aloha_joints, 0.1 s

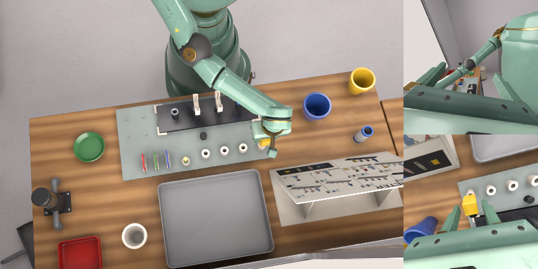R joints 62 4 -47 37 73 -104 -101, 592 -151 114, -1 0 -100, -40 -92 0, 49. L joints 51 41 -25 109 -69 86 -97, 381 103 523, -26 -96 -7, -87 26 -42, 110. Torso joints 413. Base. Camera 794 -536 1367, -25 17 -96, 54 84 1
[0.896, 0.721, -0.440, 1.909, -1.207, 1.494, -1.699, 1.00, 1.088, 0.074, -0.815, 0.653, 1.276, -1.809, -1.769, 0.45, 0.413, 0.000, 0.000, 0.000]

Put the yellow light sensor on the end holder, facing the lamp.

[0.896, 0.721, -0.440, 1.909, -1.207, 1.494, -1.699, 1.00, 1.090, 0.055, -0.825, 0.591, 1.247, -1.744, -1.818, 0.45, 0.413, 0.000, 0.000, 0.000]
